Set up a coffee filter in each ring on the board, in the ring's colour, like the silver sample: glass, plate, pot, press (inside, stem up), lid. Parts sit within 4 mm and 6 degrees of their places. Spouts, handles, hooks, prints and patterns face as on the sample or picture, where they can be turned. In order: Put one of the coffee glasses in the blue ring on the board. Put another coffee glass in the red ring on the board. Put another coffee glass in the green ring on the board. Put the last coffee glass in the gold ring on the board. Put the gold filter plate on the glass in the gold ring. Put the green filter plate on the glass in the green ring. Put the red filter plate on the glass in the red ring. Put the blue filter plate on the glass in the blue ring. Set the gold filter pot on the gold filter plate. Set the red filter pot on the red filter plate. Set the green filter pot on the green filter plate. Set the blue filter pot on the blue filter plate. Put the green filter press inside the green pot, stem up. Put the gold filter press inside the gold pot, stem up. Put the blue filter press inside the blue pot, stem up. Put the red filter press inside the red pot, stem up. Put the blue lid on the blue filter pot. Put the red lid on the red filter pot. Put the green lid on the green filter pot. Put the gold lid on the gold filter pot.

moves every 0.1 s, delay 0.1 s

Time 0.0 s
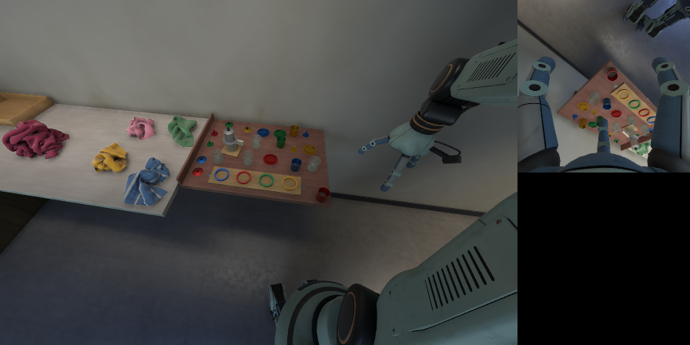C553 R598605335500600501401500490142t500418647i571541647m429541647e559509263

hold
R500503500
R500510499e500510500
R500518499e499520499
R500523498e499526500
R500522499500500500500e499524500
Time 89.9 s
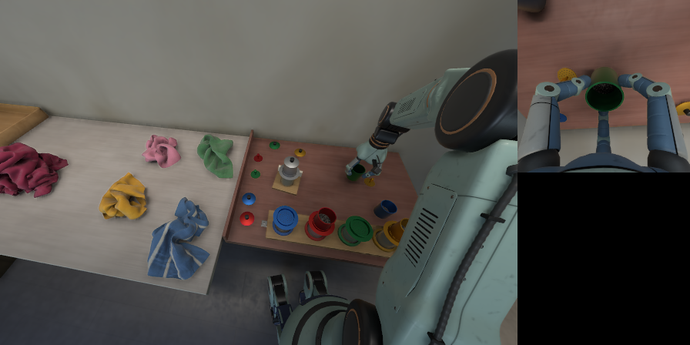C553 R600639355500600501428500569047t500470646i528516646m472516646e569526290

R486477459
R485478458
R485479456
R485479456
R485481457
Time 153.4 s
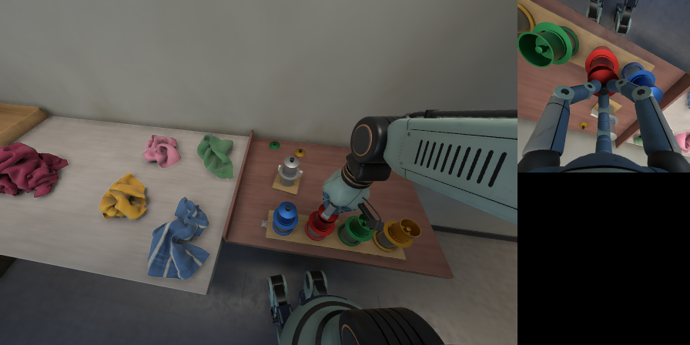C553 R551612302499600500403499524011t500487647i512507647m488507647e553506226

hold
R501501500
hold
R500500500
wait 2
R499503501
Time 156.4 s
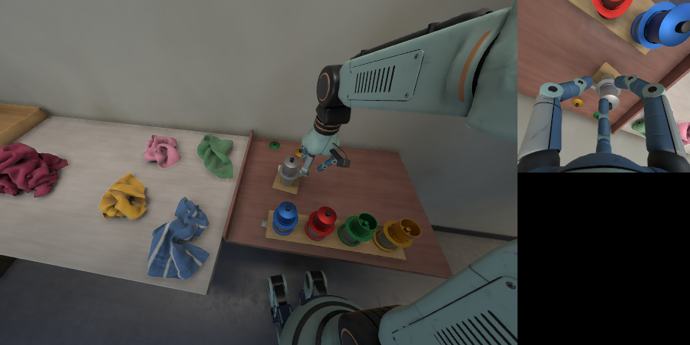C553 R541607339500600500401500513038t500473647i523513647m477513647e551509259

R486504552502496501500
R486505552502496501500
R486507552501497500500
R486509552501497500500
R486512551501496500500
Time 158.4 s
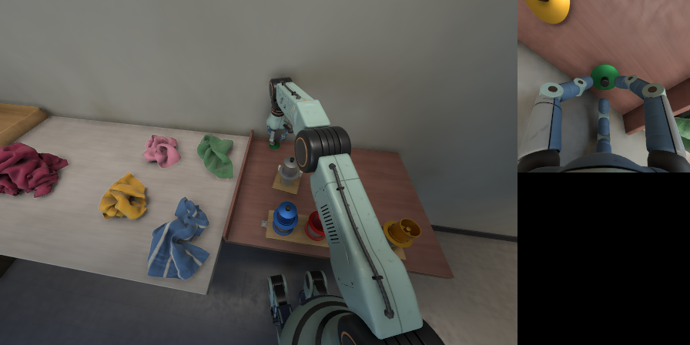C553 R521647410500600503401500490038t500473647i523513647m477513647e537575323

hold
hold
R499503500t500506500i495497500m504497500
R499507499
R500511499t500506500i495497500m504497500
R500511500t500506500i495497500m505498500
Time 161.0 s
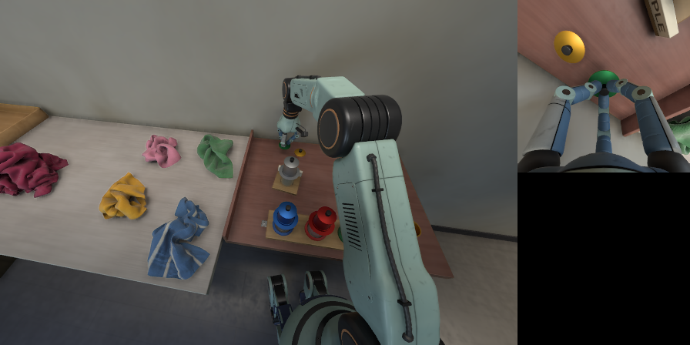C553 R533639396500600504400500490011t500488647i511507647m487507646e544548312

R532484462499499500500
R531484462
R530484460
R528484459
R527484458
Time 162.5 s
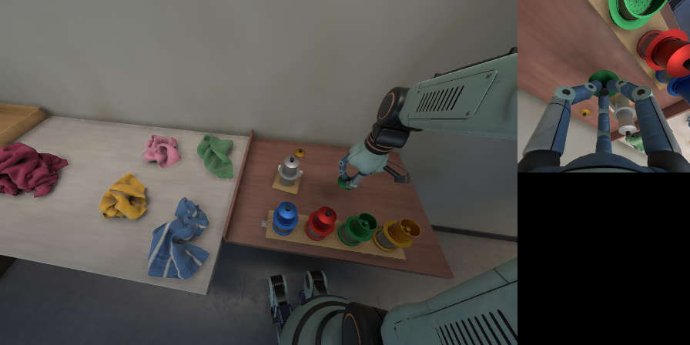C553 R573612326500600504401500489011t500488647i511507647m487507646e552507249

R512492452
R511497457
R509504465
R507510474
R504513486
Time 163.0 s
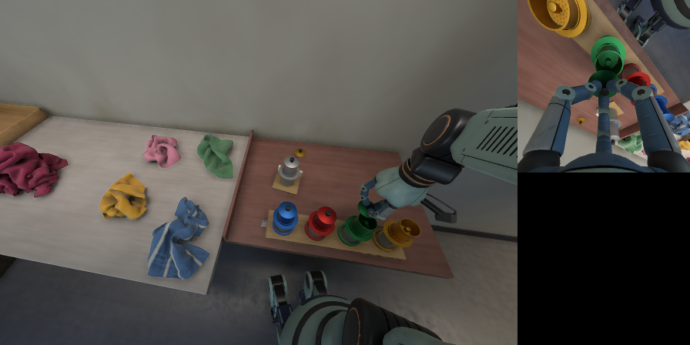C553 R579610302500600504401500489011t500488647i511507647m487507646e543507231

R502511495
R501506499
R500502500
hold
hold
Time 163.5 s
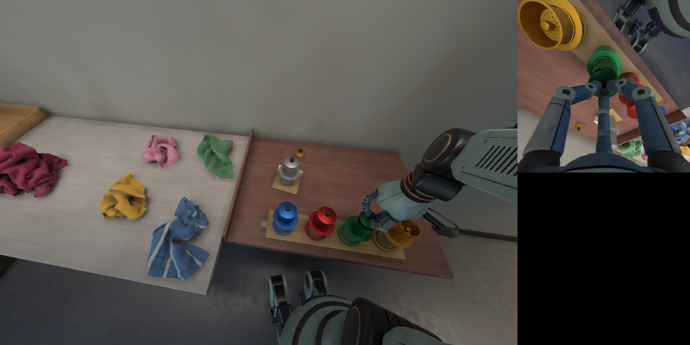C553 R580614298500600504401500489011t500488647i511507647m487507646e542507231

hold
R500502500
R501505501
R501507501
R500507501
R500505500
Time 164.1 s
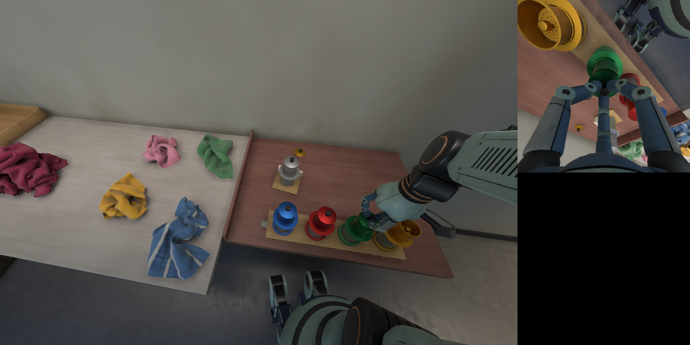C553 R580616298500600503401500489011t500488647i511507647m487507646e543507232

R500504499
hold
Ri490494495
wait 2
R500502500t500505498i495497498m506497497
Rt500501500i499500500m501500500
Rt500498500i502501500m498501500
R499501500t500496500i504502500m497502500
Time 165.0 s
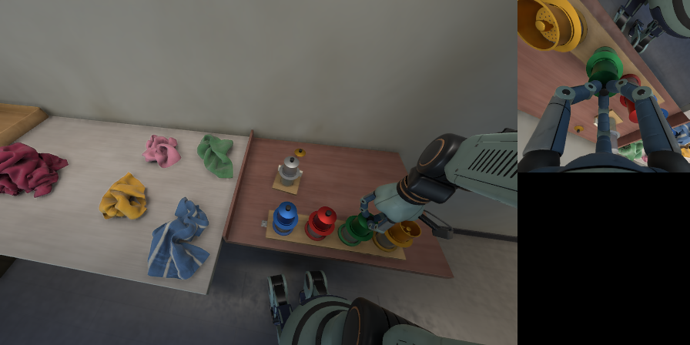C553 R580617298500600504401500489011t500488647i511507646m486508647e543507233

R499496500t500488499i510505500m491505499
R500489501t500486499i514508500m489507499
R498482506t500491500i509505501m494504500
R496478514i504502501
R493483528
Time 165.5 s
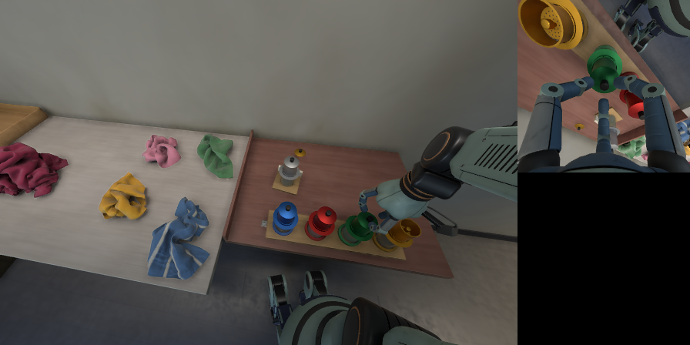C553 R580613299500600504401500490038t500474646i523513646m477514646e542507231

R490491540
R487501548499500500500i499500500
R486508549
R486512549
R487515549
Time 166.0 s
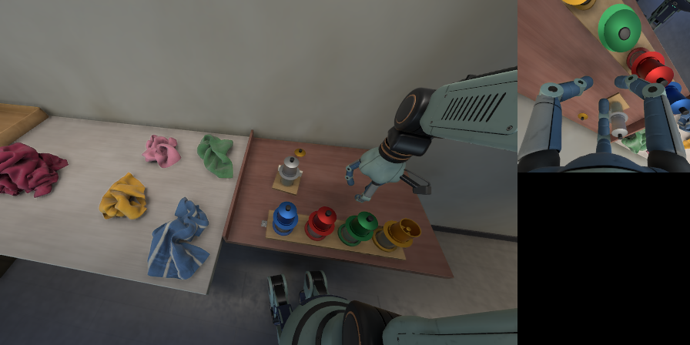C553 R574610320500600502401501489038t500473647i523514647m477514646e551507245

R487517547
R487518547500500501500
R487519548
R487520547
R487520546
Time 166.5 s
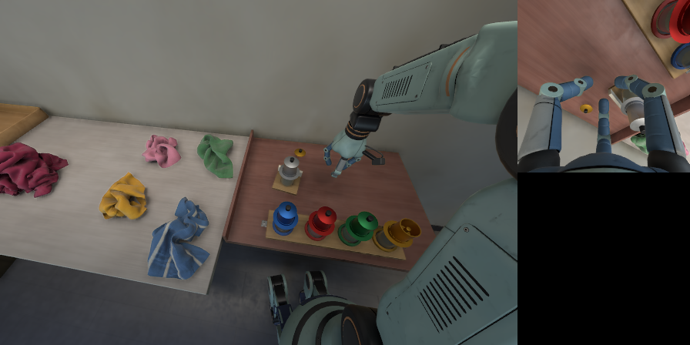C553 R566619346500600501401500489038t500473647i523514647m477514646e555513270

R488520547
R488521547
R488522546500500500500
R488522545
R488523545
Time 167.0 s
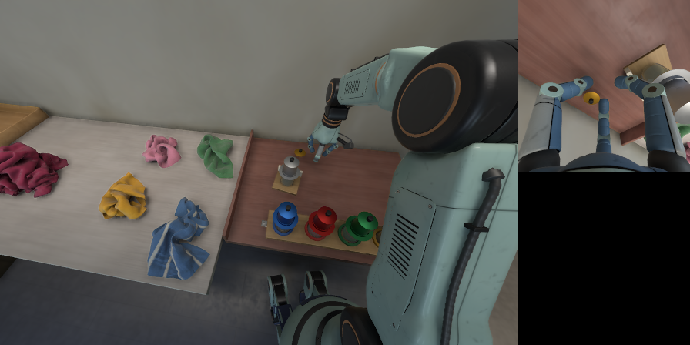C553 R559630371500600500401500489038t500473647i523514647m477514646e555527293

R488523543
R490522539
R492521532
R494519525500500500500
R496515515
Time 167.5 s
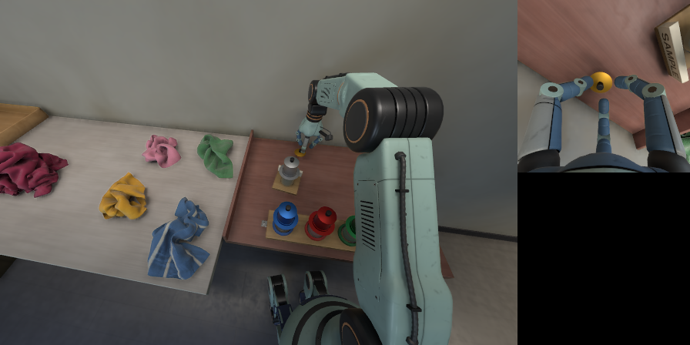C553 R553642393500600500401500489038t500473647i523514647m477514646e553547312

R498511508
R500505503
R501502501
hold
hold
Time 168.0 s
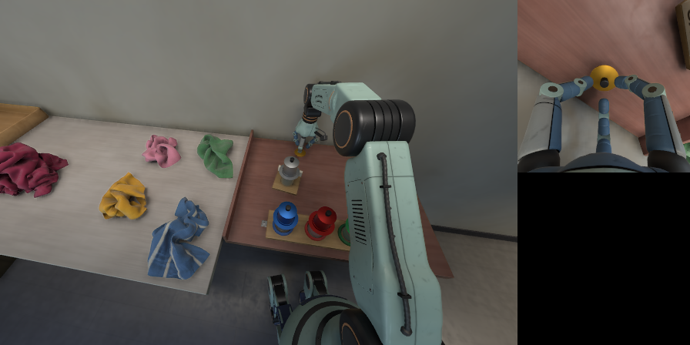C553 R552647398500600500401500489038t500473647i523514647m477514646e552554316

hold
R500503500t500506500i495497500m504498500
R500507500
R500511500t500506500i495497500m504498500
R500512500t500506500i495497500m504498500
R500509500t500506500i495497500m504498500
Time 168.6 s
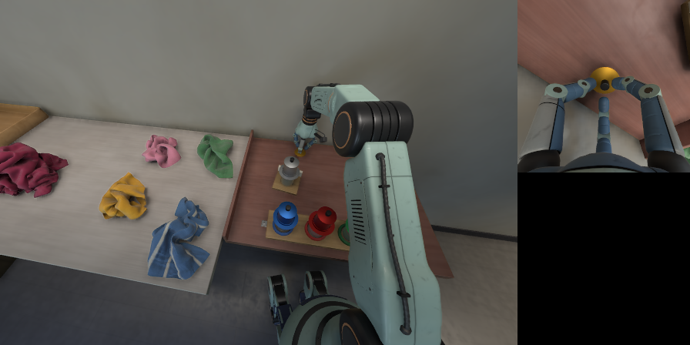C553 R552650398500600500401500489028t500479647i519511647m480512646e552555316

R500505500t500506500i495497500m504497500
Rt500506500i495497500m504497500
Rt500506500i495497500m504497500
Rt500501499i495497499m504498500
Rt500502499i498498499m501499500
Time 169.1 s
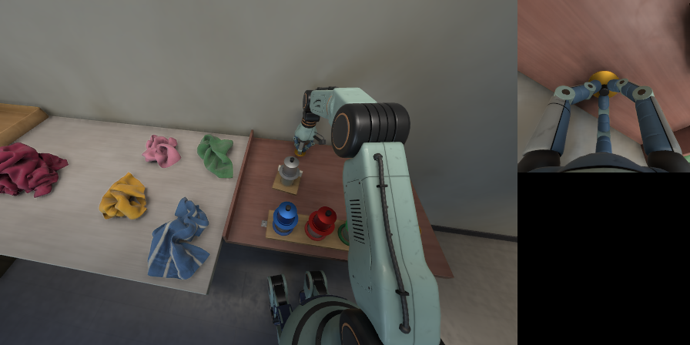C553 R552652398500600500401500489013t500487647i512508647m485508647e552556317

Rt500506497i494496496m505497497
Rt500510496i491494495m509495495
Rt500511495i488493493m511494493
Rm511494494
R500500500
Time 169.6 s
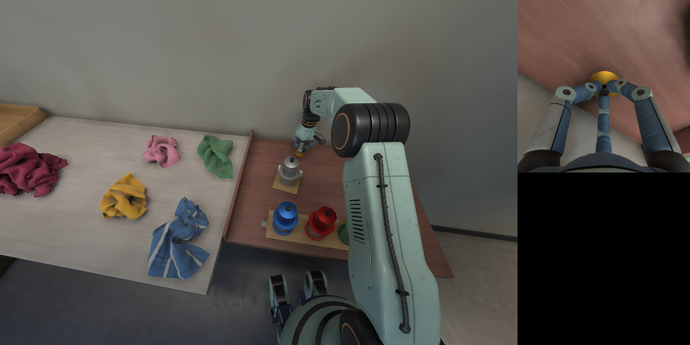C553 R552652398500600500401500489011t500489647i511507647m486508646e552556317

R500496499
R502490496
R506485489
R511482480
R515480471
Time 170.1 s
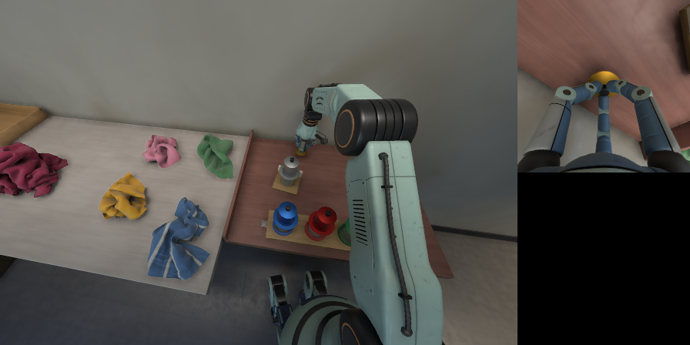C553 R553649395500600500401500489011t500489647i511507647m487508646e553552315

R519478464
R521479461
R522479459
R523480457
R523481458
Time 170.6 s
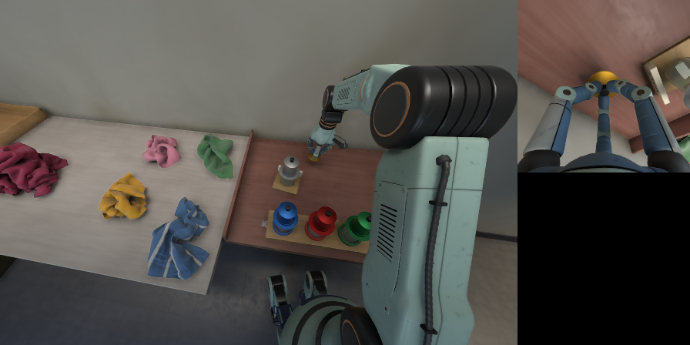C553 R563637376500600501401500489010t500489647i511507647m487508646e557532299

R523481457
R523481457
R524481457
R523483458
R523483457
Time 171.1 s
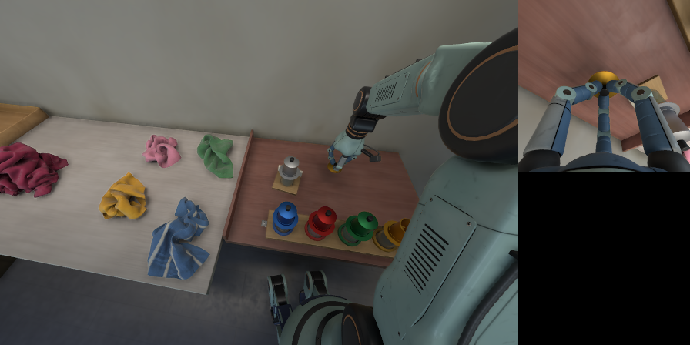C553 R576627353500600501401500489010t500489647i511507647m487508646e559518280

R523482457
R523483458
R524484457
R524485457
R524485457
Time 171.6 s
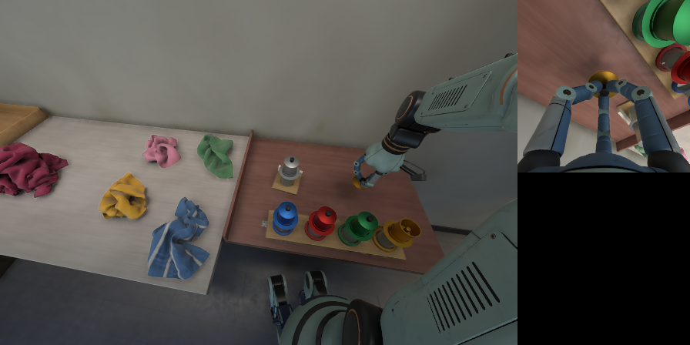C553 R589618329500600501401500489010t500489647i511507647m487508646e557510261

R524486456
R524488457499500500500
R523490458
R522494460
R519500466
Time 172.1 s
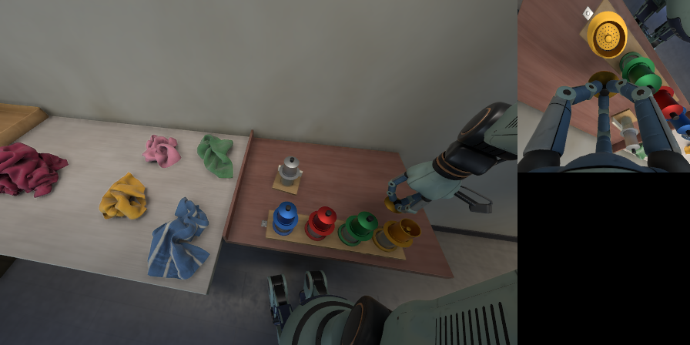C553 R602611306499600501401499489010t500489647i511507647m487508646e550507248

R515505475
R510508485
R505509493
R501506498
hold
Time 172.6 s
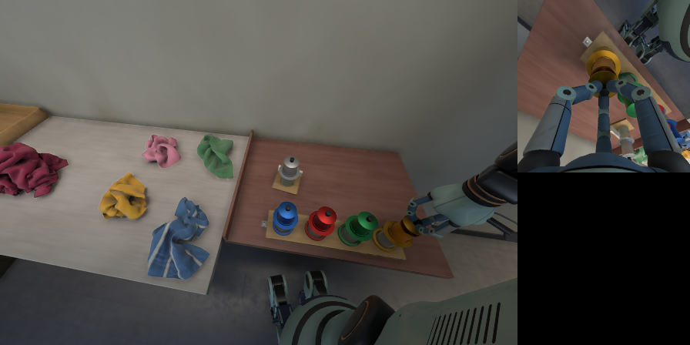C553 R609613293500600500401500489010t500489647i511507647m487508646e548507248

hold
R501500500
hold
hold
hold
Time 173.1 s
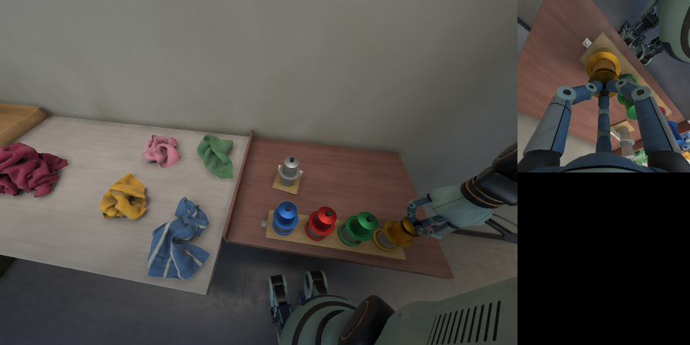C553 R609614293500600500401500489010t500489647i511507647m487508646e548507248

R500502500
R501505499
R501506499
R500506500
R499505500
R500503500
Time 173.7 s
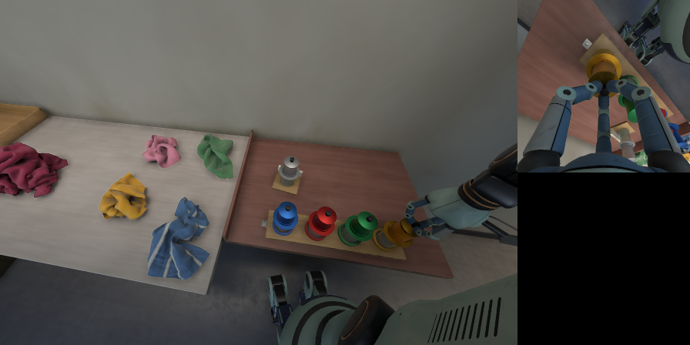C553 R609616293500600500401500489010t500489647i511507647m487508646e550507249

R500502500
hold
hold
R500499500t500507497i492495496m508495496
Rt500502499i497498499m503498499
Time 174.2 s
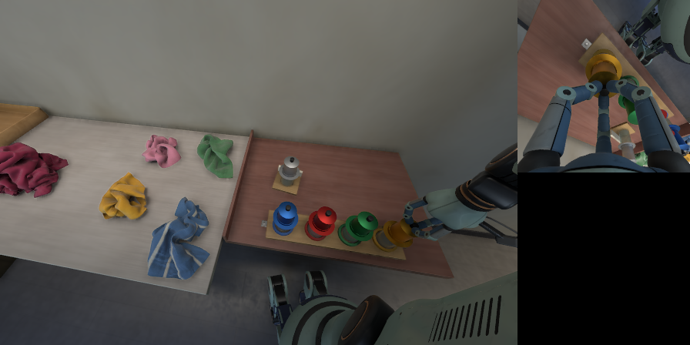C553 R609617293500600500401500489010t500489647i511507647m486508646e550507249

R500499500t500499500i501501500m499501500
R500499500t500497500i503502500m497502500
R500496500t500495500i504502500m496502500
R500491500t500482499i514508499m486508499
R500484502t500476500i523512500m477513500
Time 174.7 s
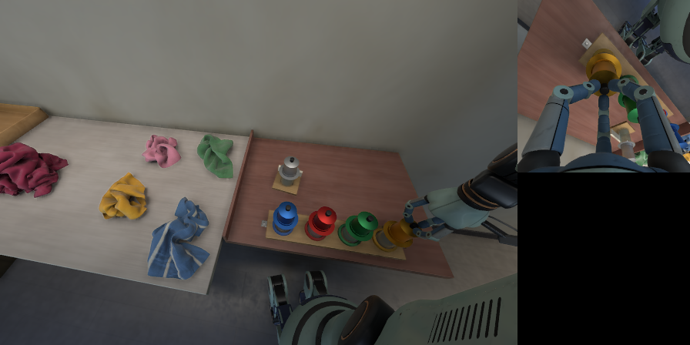C553 R609615293500600500401500489020t500484647i515509647m483510647e549507249

R501478505t500476500i521511500m481511500
R502475511t500486500i513507500m490506500
R503475518
R503483521
R504491521
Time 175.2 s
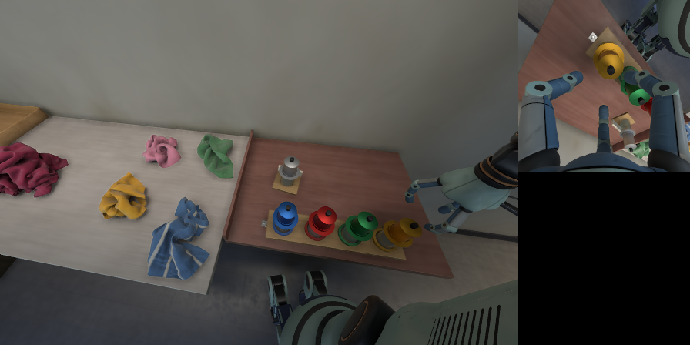C553 R610603299500600500401500489069t500457647i537521647m463521646e548507247

R503496516
R502499511
hold
R500500502
hold
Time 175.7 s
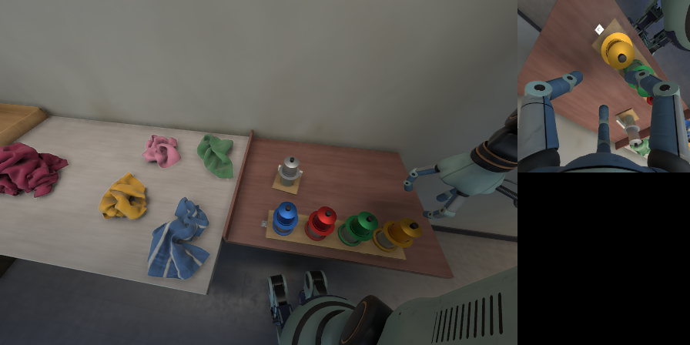C553 R611602305500600500401500489070t500457647i537521647m463521646e551507250

hold
hold
hold
hold
hold
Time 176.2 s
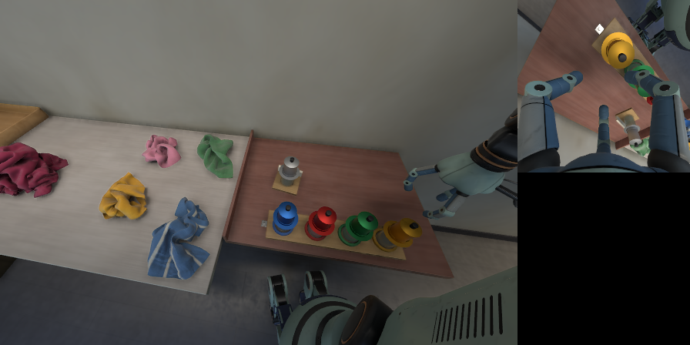C553 R611602305500600500401500489070t500457647i537521647m463521646e551507250

hold
hold
hold
hold
hold
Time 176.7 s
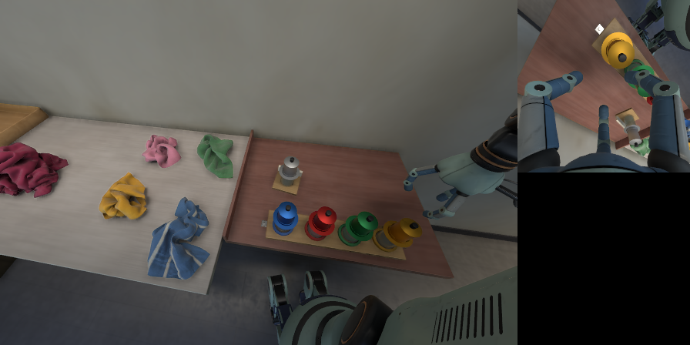C553 R611602305500600500401500489070t500457647i537521647m463521646e551507250

done
